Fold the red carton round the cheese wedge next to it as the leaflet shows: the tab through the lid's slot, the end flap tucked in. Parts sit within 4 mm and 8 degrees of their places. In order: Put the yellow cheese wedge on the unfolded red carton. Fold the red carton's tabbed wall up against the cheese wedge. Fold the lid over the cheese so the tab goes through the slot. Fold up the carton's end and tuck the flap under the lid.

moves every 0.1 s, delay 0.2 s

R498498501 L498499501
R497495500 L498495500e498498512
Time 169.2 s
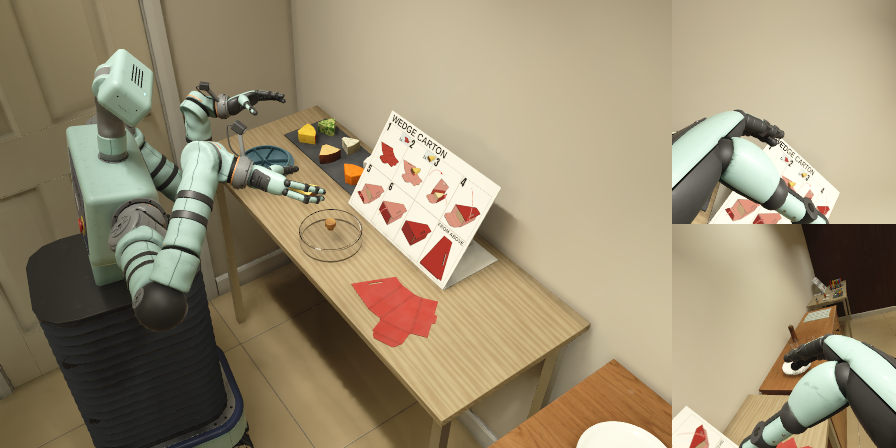C541 R487700513577540550555499417081t513490603i518589604m503590605e423719449 L455725626577489437436498423081t513510603i518411604m503411605e393802625

R496488500500500499500e503494500 L497487500500500499500e493491531
R496479500e504488500 L496479500e488481543
R496473500e504481501 L496474500e487472547
R497473500e502478501 L497473501e487467544
R499475501e501477501 L499476501e486467538
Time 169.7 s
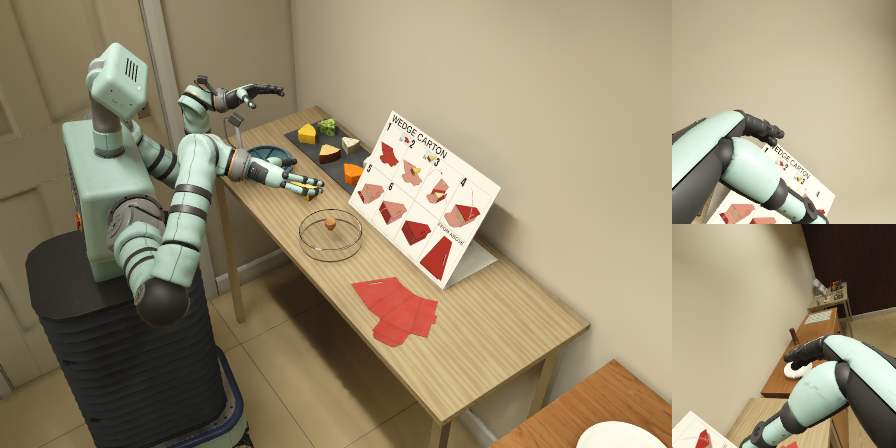C541 R486692512577539550555499417081t513490603i518589604m503590605e424714449 L454717626577489437437498423081t513510603i518411604m503411605e390794642

R500479501e499478500 L500480501e485470528
R500481501e499479499 L500482501e487475514
R500483501e499480499 L500483501e489479504
R500488501e499483499 L500489501500500501500e487485500
R500495501500500501500e502493500 L499496501
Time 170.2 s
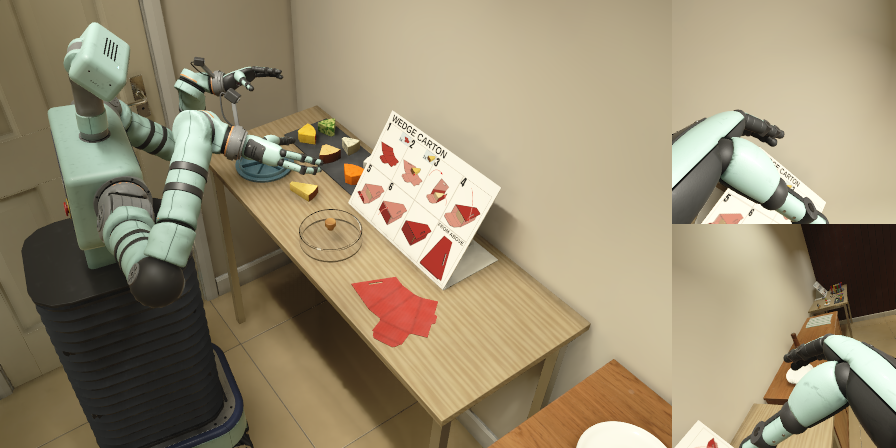C541 R486681512577539550555498417081t513490603i518589604m503590605e424704449 L455706626577488437436498423081t513510603i518411604m503411605e384781654

R499499501
L500500502
hold
R498497501
B500499500
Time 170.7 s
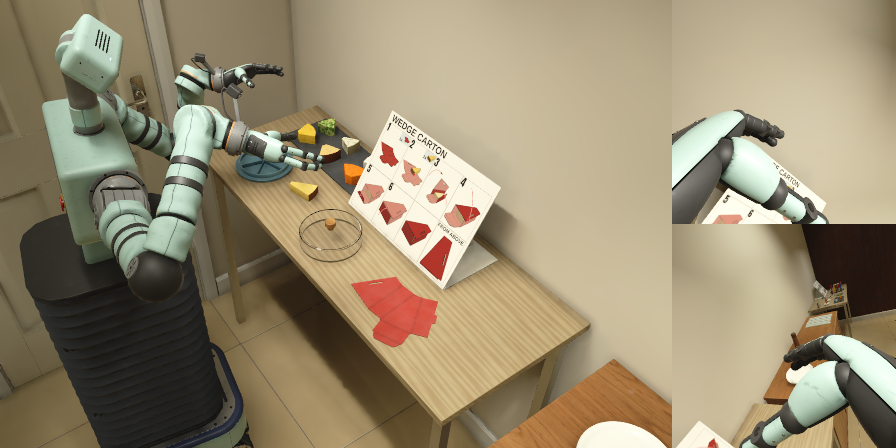C541 R487680513577540550555499417081t513490603i518589604m503590605e424700449 L455705626577489437437498423081t513510603i518411604m503411605e381777654

B500495501
B500489503
B500482505
B499475507
B499469508
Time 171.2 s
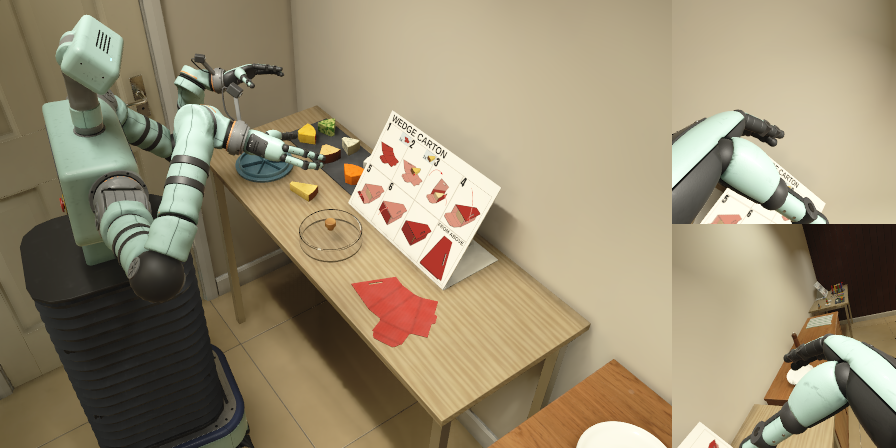C541 R488679512576540550556498417081t513490603i518589604m503590605e426700447 L456705625577489438437498422081t513510603i518411604m503411605e382777652

B500463510
B500457511
B499451513
B499446514
L499498497 B500442515
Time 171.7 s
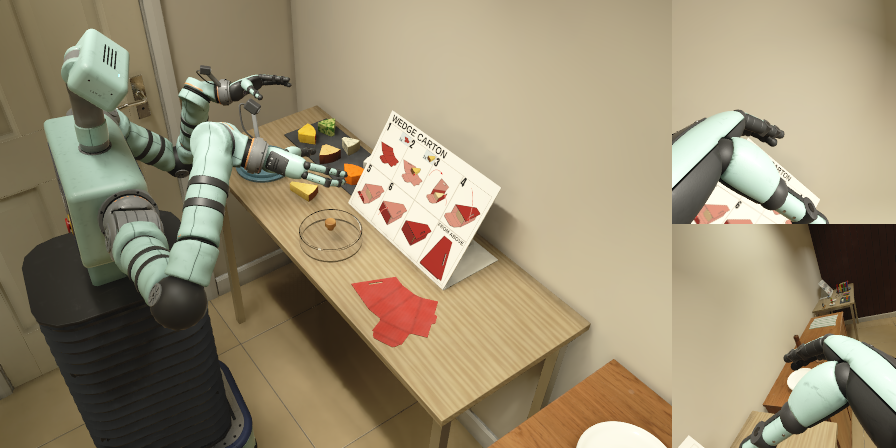C541 R498680498575540553559499419081t513490603i518589604m503590605e437700433 L462705610580489440440498420081t513510603i518411604m503411605e386777636

B500439516
B499436517
B499433518
B500430518
B500429518
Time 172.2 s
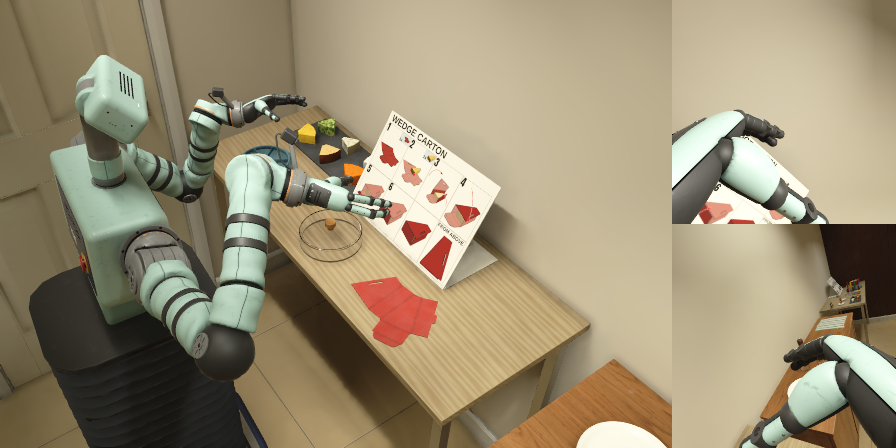C541 R517680476571540558564499423081t513490603i518589604m503590605e459700409 L474705586583489445445498417081t513510603i518411604m503411605e396777608

B500429519
B500429519
B499430518
B499432518
B500434517
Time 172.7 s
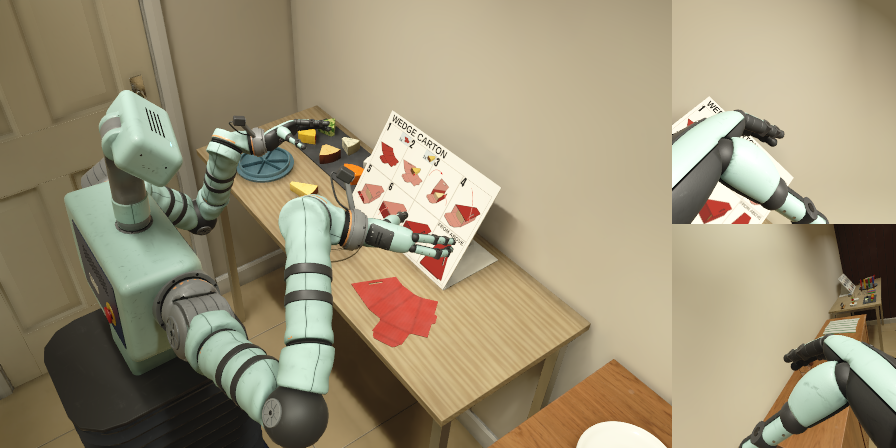C541 R541680452567540563569499428081t513490603i518589604m503590605e488700381 L490705558587489452451498413081t513510603i518411604m503411605e410777576

B500436517
B500439516
B500443515
B499448514
B499453512
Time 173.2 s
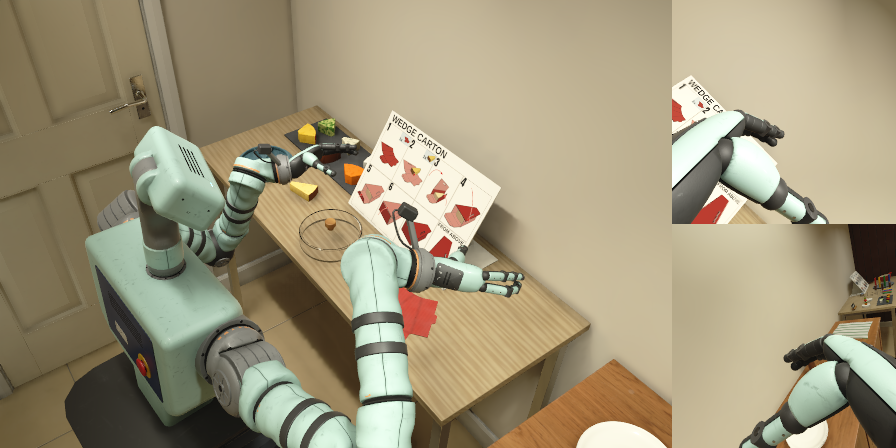C541 R565680431562540567574499433081t513490603i518589604m503590605e520700354 L507705533590489458457498410081t513510603i518411604m503411605e428777542

B500459510
B500465509
B499471508
B499478506
B500485504
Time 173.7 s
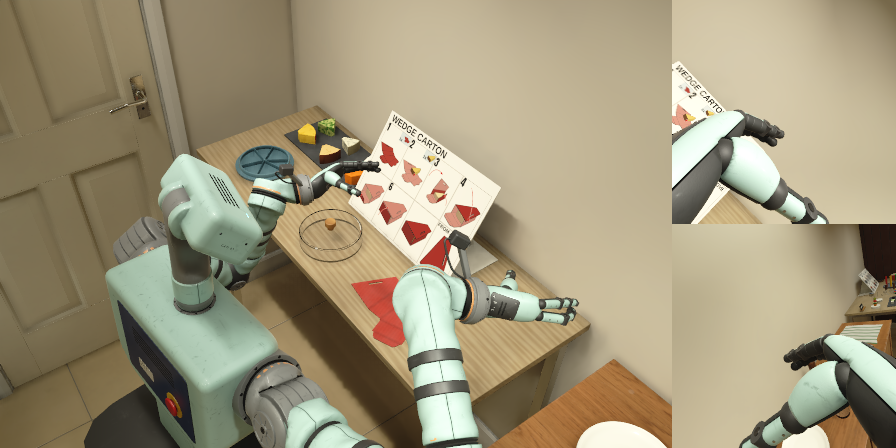C541 R580680419559540570577499436081t513490603i518589604m503590605e538699341 L517705519592489461461498408081t513510603i518411604m503411605e438777525

B500491502
hold
hold
hold
hold
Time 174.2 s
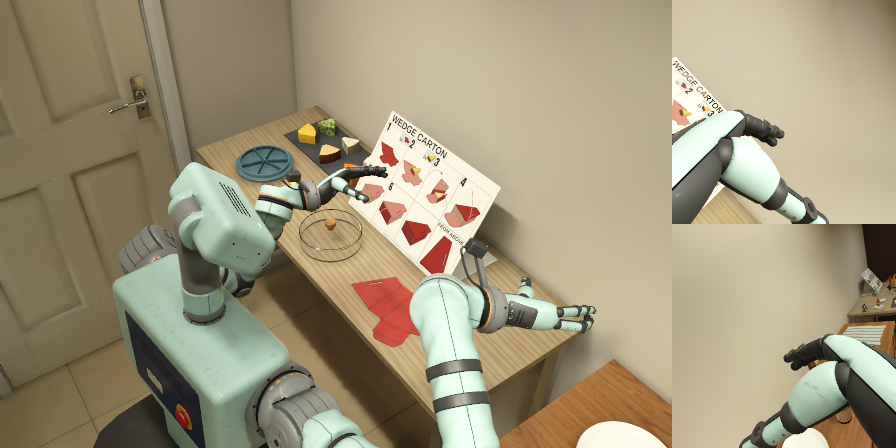C541 R582680417559540570577499436081t513490603i518589604m503590605e541700338 L519705517592489462462498408081t513510603i518411604m503411605e440777522

hold
hold
R499499500501500500500
R500502502503499502500
R502506503506498504500
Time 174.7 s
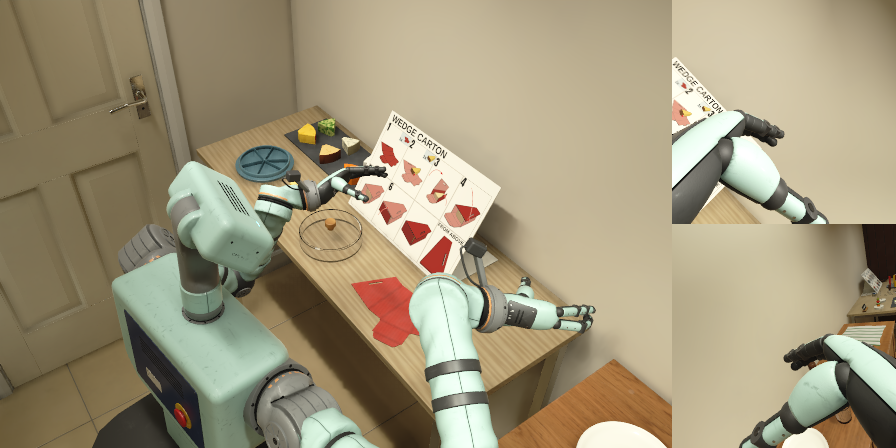C541 R583680417559540570577499436081t513490603i518589604m503590605e541700338 L519705517592489462462498408081t513510603i518411604m503411605e441777521

R504511504510497507500
R506516506515496510500
R507520509519495514500
R507525512524494518500
R505528517530493522500e501528497
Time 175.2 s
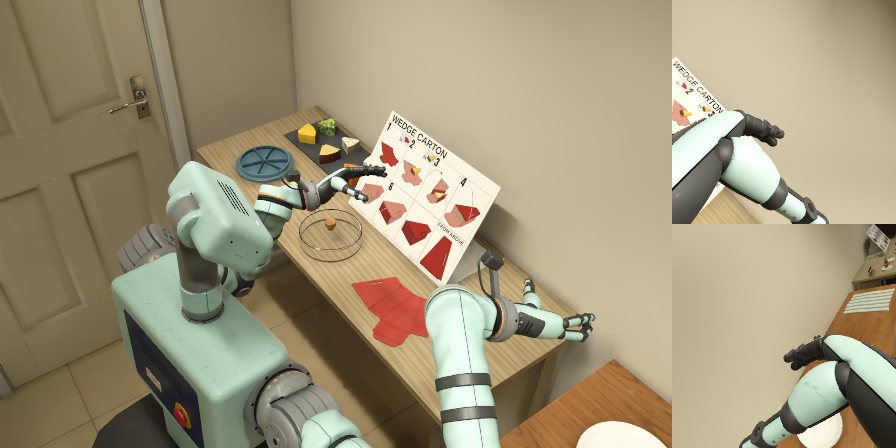C541 R585686420550533580579522442081t513490603i518589604m503590605e542705337 L519705517592489462462498408081t513510603i518411604m503411605e441777521

R502530521535493528500e500532496
R498531524540493534500e501536501
R494528528544493541500e502543503
R491525531548493548500e502546508
R489520533551493556500e500546510
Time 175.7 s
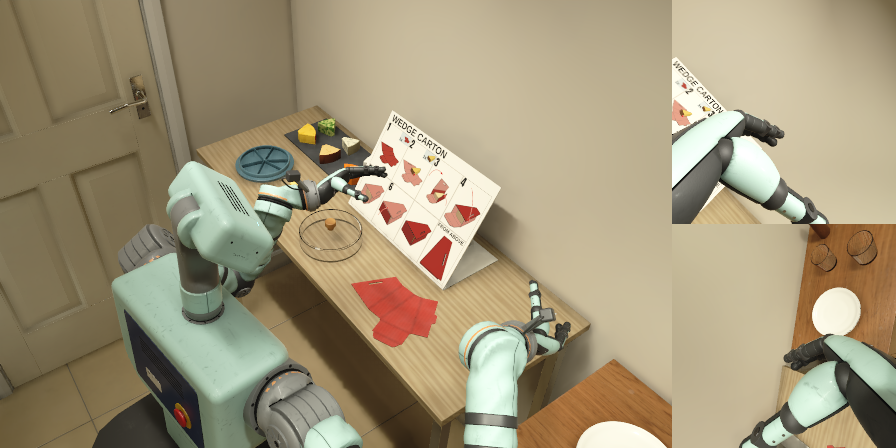C541 R586703434530489595545589496081t513490603i518589604m503590605e543727336 L519705517592489462462498408081t513510603i518411604m503411605e441777522

R487515533552492563500e499548514
R488511531552491570500e499549520
R491509530552488577500e498549526
R496509530551486581500e496548531
R500512530549483584500e495546536
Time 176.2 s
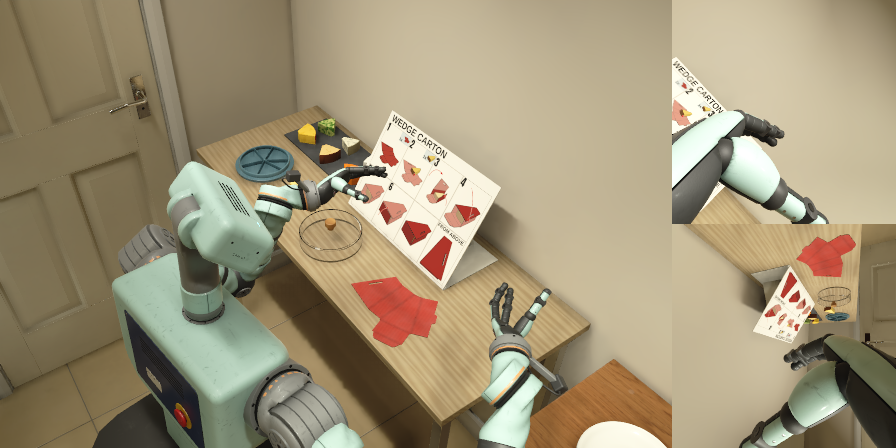C541 R583711449556458572448549570081t513490603i518589604m503590605e543747342 L519705517592489462462498408081t513510603i518411604m503411605e441777521

R503518530548482586500
R508525530546484584500e490542544
R510533530542488578500e487538545
R509542530536492573500e485531543
R505550529528497567500e484525540
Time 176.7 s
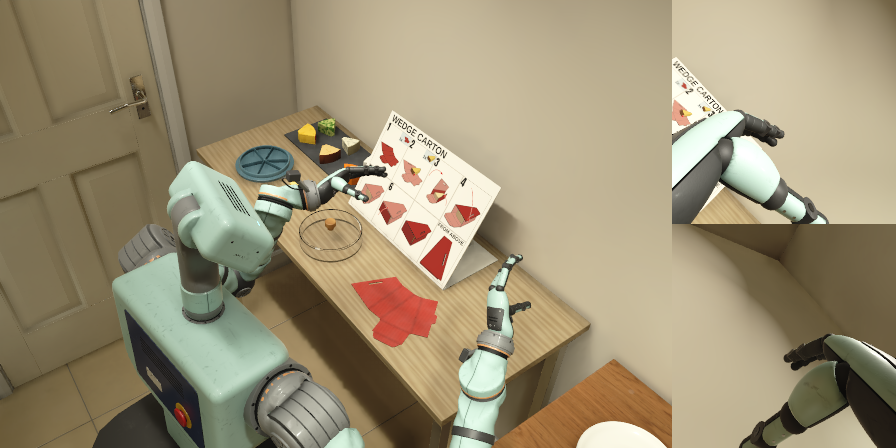C541 R586723466567507574481405525081t513490603i518589604m503590605e540771362 L519705517592489462462498408081t513510603i518411604m503411605e441777521

R499555528519501560500e484521537
R492558526510503553500e484517535
R484557524503504547500e485513531
R477553522498503541500e486510529
R473547518495501535500e486508525
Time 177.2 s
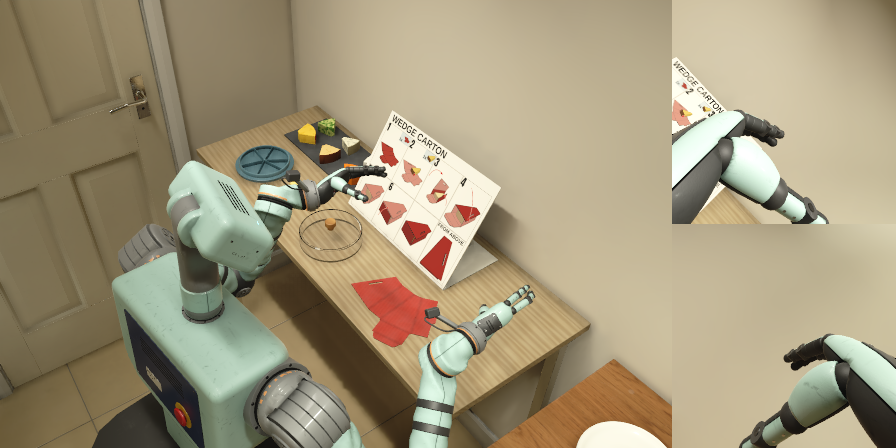C541 R585754482538539584582444489081t513490603i518589604m503590605e531785384 L519705517592489462462498408081t513510603i518411604m503411605e441777521

R471538515493499529500e487506522
R471531512492498524500e489504520
R473524509493497519500e491503516
R478517507494497514500e493502512
R484511505495498510500e495501510
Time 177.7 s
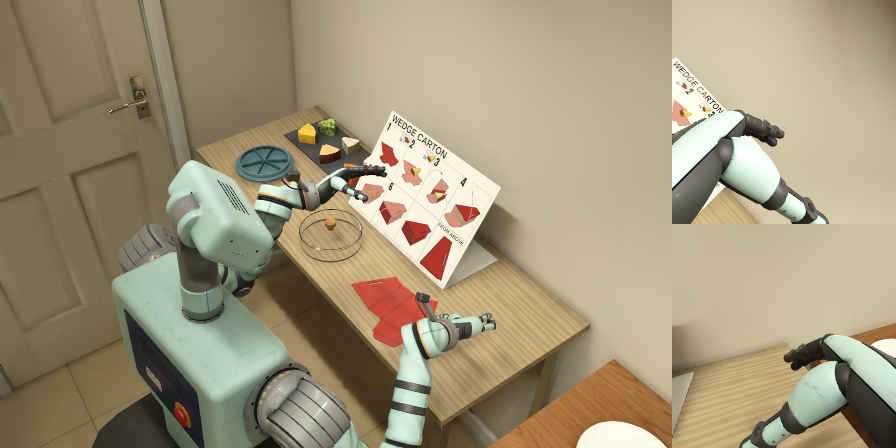C541 R569778491508562578600498491081t513490603i518589604m503590605e523789396 L519705517592489462462498408081t513510603i518411604m503411605e441777521

R490505502497498506500
R495501500
hold
hold
hold
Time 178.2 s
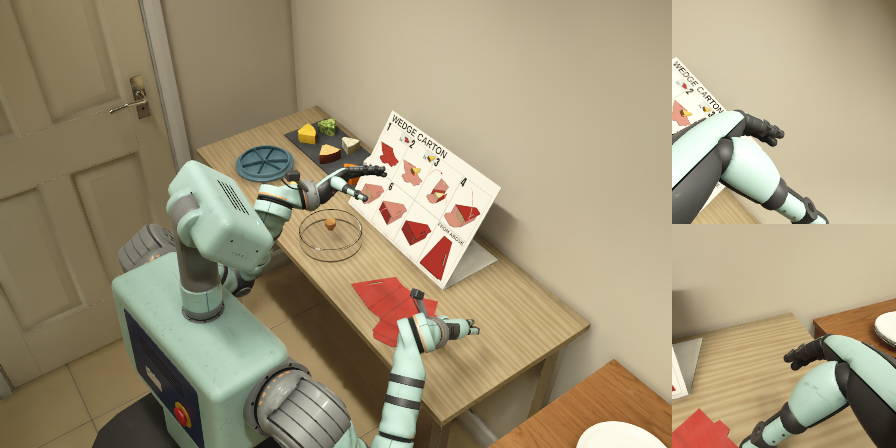C541 R563783493497567574599511494081t513490603i518589604m503590605e520790401 L519705517592489462462498408081t513510603i518411604m503411605e440777521

hold
R499498499
R499497499
R499497499
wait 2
Rt500501501i500499501m500498500 L493507516504500507500t500499501i500501501m500502500
Rt500507501i500493501m500493500 L487516534508499514500i500501500m500501500
Rt500511501i500488501m500488500 L484518540510499516500t500491503i500506502m500503501
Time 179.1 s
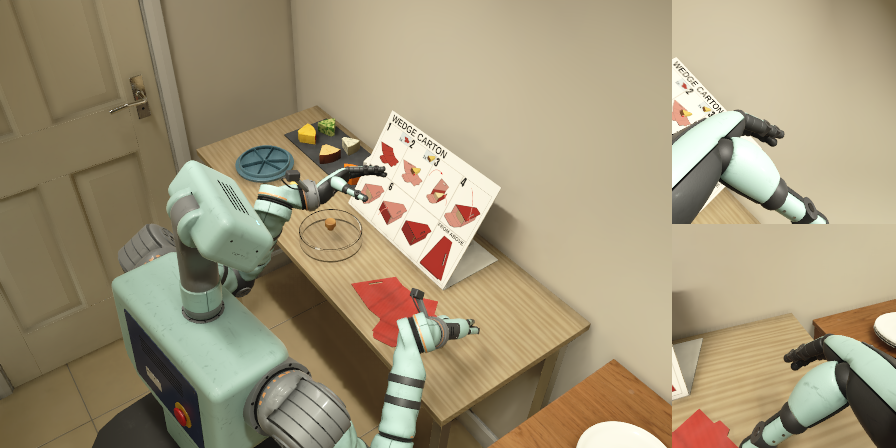C541 R563783492497567574599511494081t513490603i518589604m503590605e520790401 L519706518592491462462498408081t513510603i518411604m503411605e438776524

Rt500514501i500490500m500488500 L484518540510500516500t500497501i500502500m500502500
Rt500513500i500494499m500488500 L485518539510500516500t500493502i500501500
Rt500512500i500493499m500488500 L485518538510499516500t500488502i500504501m500503500
Rt500505500i500490500m500490500 L486518537510499517500t500482502i500507502m500505501
Rt500506500m500495500 L486518538510499517500t500486501i500505501m500504501
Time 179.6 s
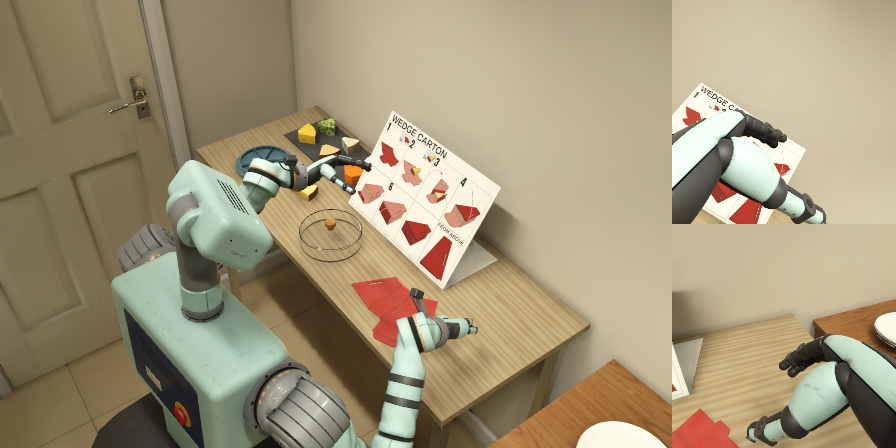C541 R562783493497567574599510494057t513506605i518576606m503574605e520790401 L511718540590526464462503407075t513504605i518419607m503414605e418768539

Ri500496500m500497500 L486518538509499516500t500511498i500493498m500500499
L487519538509499516500i500492498m500498499
Rt500510499i500495499m500495499 L487519538510499517500e488486508
Rt500501500i500498500m500499500 L487518537511499517500
Rt500499500i500499500 L487518537510499516500
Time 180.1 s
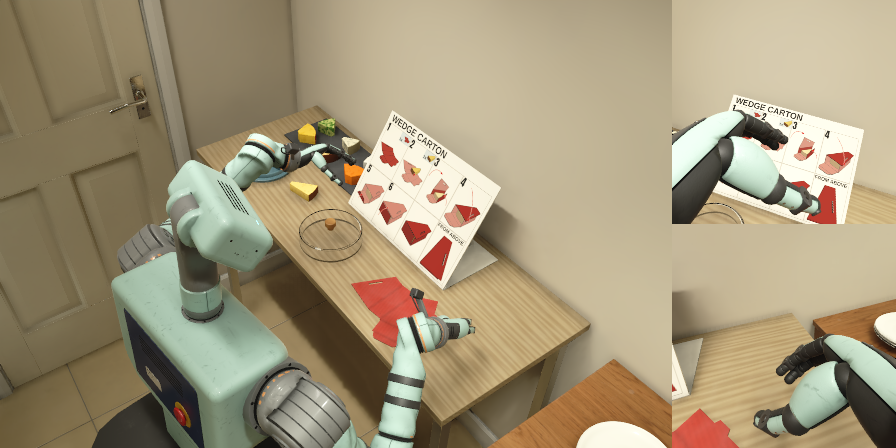C541 R562783493497567574599510494041t513513605i518567606m504566605e520790401 L504729560579555471462507408071t513500606i518418606m503416605e408760545

Ri500502500 L487519537510499516500
Rm500501500 L487519536510499516500
L488519536510499516500
L488519537510499516500
L488519537510499516500e507494504
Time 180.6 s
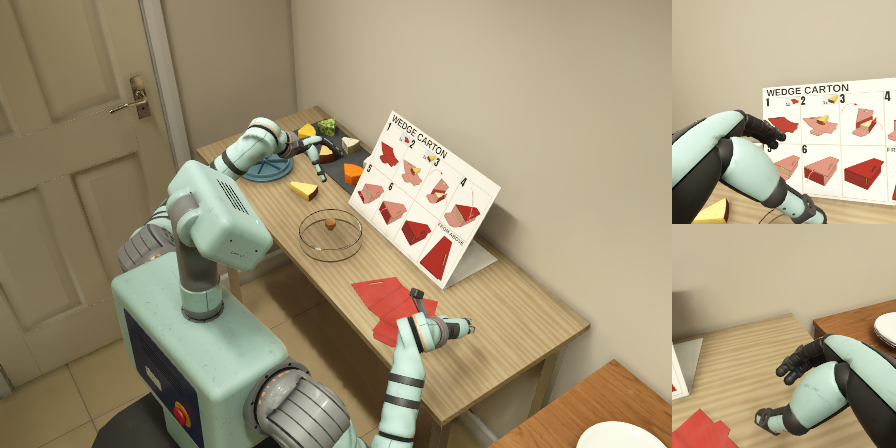C541 R562783493497567574599510494039t513514604i518565605m504565605e520790401 L495742584555583487459512410078t513506605i518416606m503416605e403751549

L488519537510499517500
L488519537511498517500
L488519536511498516500
L488519536510499516500
L488520536510499516500
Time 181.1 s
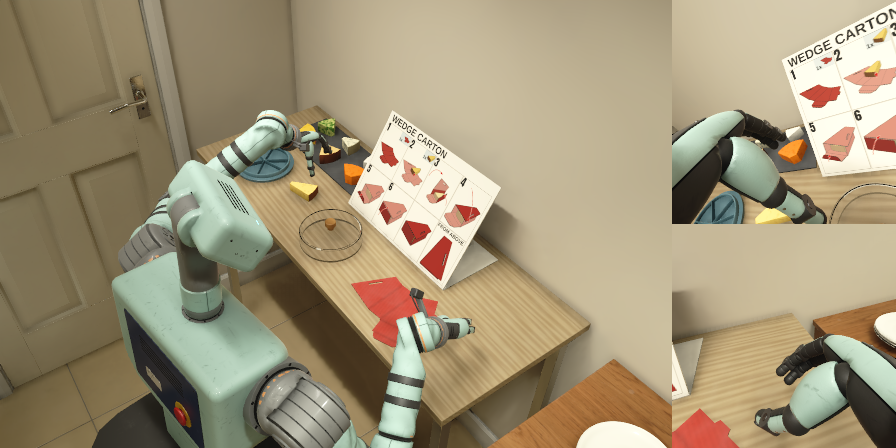C541 R562783493497567574599510494040t513513604i518566605m504565605e520790401 L488753604529596502456515411078t513506605i518416606m503416605e406748551

L489520536511499516500
L489520536511499516500
L490522534510500515500
L492530526508500512500
L494537517506499507500
